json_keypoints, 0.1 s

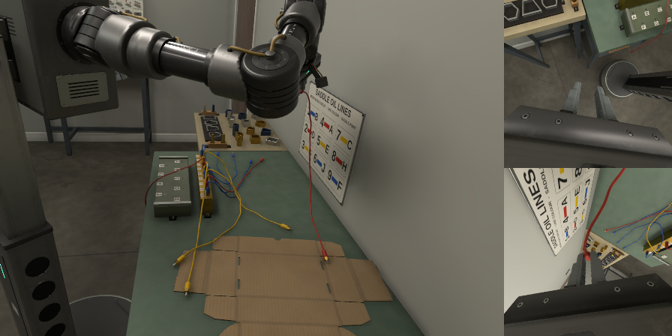R 534 -477 1289, 63 32 -71, -78 20 -60, 11. L 443 323 1184, 14 -38 -91, -94 -34 -1, 27. Base. Camera -323 -956 1496, 72 53 -44, 62 -78 9
{"right": {"points": [458.5, -514.5, 1374.4, 545.8, -479.7, 1298.2, 521.9, -473.4, 1279.9]}, "left": {"points": [425.6, 368.8, 1293.2, 420.7, 315.0, 1183.5, 465.0, 331.0, 1183.8]}, "base": [0.0, 0.0, 0.000]}

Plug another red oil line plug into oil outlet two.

{"right": {"points": [479.5, -468.6, 1365.3, 562.8, -432.4, 1286.2, 547.5, -430.0, 1273.6]}, "left": {"points": [426.1, 369.7, 1293.0, 421.1, 315.7, 1183.3, 465.5, 331.8, 1183.6]}, "base": [-0.1, 0.0, 0.000]}
